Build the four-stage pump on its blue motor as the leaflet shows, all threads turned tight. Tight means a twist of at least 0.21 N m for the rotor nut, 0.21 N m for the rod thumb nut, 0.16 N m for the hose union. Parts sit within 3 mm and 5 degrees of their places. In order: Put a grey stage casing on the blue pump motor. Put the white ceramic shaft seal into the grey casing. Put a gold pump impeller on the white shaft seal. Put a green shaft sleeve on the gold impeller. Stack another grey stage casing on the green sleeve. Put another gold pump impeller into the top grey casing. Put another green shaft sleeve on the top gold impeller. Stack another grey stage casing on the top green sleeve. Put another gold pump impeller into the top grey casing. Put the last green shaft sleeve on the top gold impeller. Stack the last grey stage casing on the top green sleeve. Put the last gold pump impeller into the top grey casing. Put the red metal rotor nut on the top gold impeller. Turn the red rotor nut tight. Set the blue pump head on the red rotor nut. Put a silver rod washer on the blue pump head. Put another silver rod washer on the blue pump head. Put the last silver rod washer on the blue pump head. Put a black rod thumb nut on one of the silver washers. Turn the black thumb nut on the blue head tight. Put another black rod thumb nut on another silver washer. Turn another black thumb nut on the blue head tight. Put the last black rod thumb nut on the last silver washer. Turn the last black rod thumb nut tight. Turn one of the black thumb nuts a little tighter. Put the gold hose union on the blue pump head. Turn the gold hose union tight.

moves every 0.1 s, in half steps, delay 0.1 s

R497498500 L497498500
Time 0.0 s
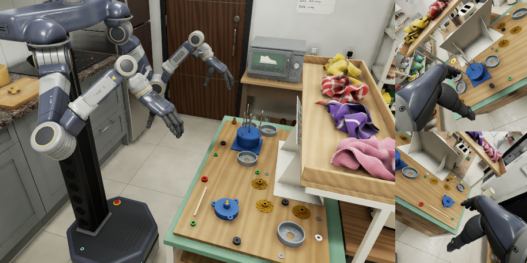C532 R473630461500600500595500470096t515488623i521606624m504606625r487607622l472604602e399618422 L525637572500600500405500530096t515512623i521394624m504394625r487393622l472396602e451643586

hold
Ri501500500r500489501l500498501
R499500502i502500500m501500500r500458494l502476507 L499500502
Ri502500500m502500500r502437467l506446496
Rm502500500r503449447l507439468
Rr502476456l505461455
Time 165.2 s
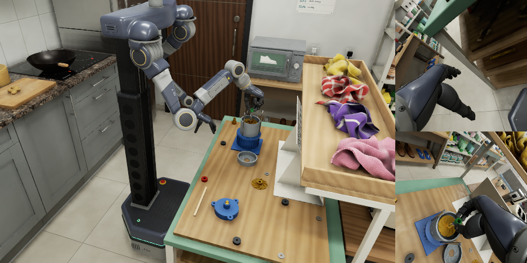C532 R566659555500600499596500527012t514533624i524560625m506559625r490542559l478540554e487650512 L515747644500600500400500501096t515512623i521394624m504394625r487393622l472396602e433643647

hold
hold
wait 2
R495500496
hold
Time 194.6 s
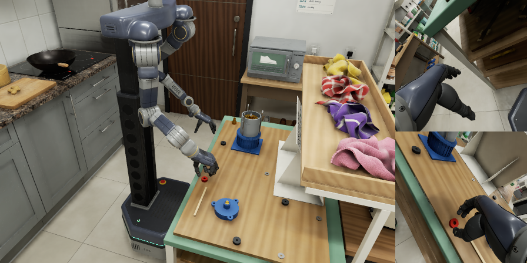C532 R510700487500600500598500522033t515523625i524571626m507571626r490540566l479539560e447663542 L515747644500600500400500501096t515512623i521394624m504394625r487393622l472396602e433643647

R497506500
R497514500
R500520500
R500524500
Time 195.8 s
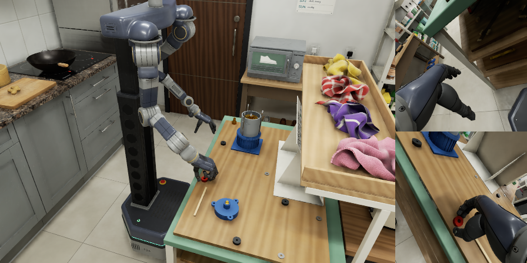C532 R510707487500600500598500522028t515525625i524567626m507567626r490540566l479539560e447662543 L515747644500600500400500501096t515512623i521394624m504394625r487393622l472396602e433643647

R502502501t500508499i500494500m500494500
Rt500508499i500494500m500494500
Rt501503499i500496500m500494500
Rt501507498i500498499m500498499l500500499
Rt501512497i499497499m499497498r500500497l500500498
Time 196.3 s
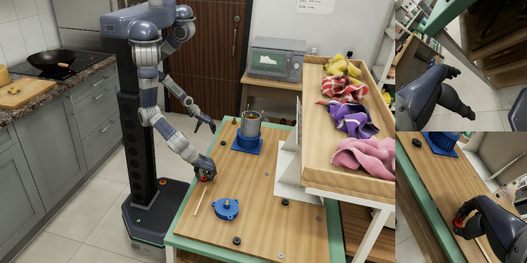C532 R510707487500600500598500522021t515526625i524562626m507561626r490540566l479539560e447662543 L515747644500600500400500501096t515512623i521394624m504394625r487393622l472396602e433643647

Rt501514497l500500497
Ri499496499r500500497
Rr500500497l501501497
Ri499495498m500496498r500500497
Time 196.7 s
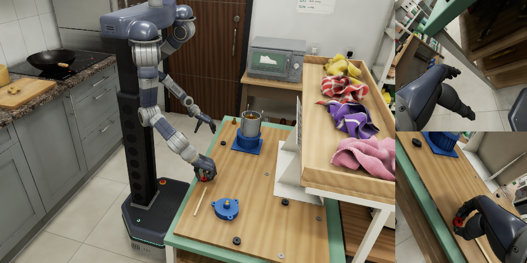C532 R510707487500600500598500522020t515528625i524563626m506562626r490540563l479540557e447662543 L515747644500600500400500501096t515512623i521394624m504394625r487393622l472396602e433643647

hold
Rr500500497l500500498
hold
R500500500
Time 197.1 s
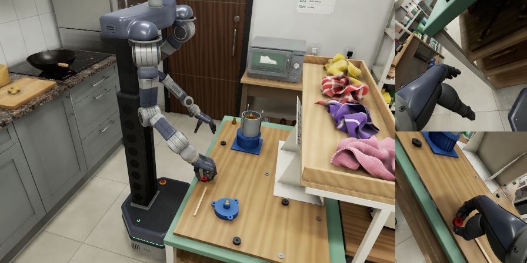C532 R510707487500600500598500522020t515527625i523563625m506562625r490540560l479540554e447662543 L515747644500600500400500501096t515512623i521394624m504394625r487393622l472396602e433643647

R500488500r500501498l500501498
R503472503
R511454514
R522442530r500501499l500501499
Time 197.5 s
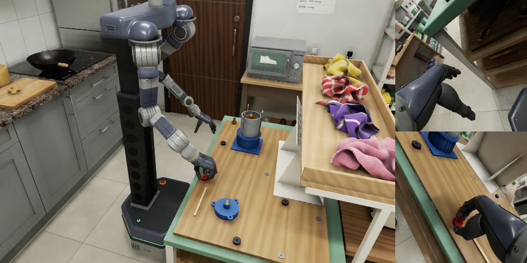C532 R511703488500600500598500521020t515528625i523563625m506562625r490541557l478541552e447662543 L515747644500600500400500501096t515512623i521394624m504394625r487393622l472396602e433643647

R536436547
R546434558500498500500
R551432564t500511498r499501499
R552432563500498500500
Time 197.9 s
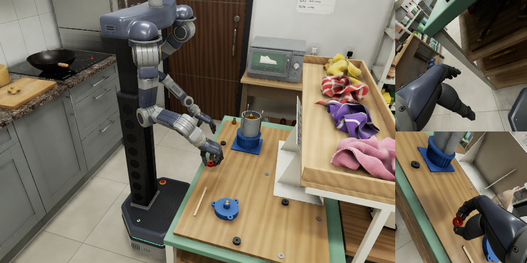C532 R519689498500600500597500522020t515528625i523563625m506562625r490542557l478542551e446663541 L515747644500600500400500501096t515512623i521394624m504394625r487393622l472396602e433643647

R552432563
R551432564501498498500
R552432563e525498428
R550432562500498500500
